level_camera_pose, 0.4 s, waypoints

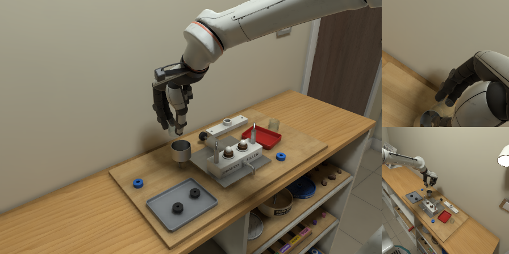R -64 410 691, 1 100 0, -59 1 80, 28, tips 22 41 177, 34 88 178, 9 92 178, -14 60 82, -31 58 74. Base. Camera 577, -2 52 85, 100 4 0
R484603423501600500441501580028t500500500i500500500m500500500r500500500l500500500 B500500500

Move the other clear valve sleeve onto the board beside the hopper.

R472618424500600500441500580013t500507498i499496499m500497499l501500500
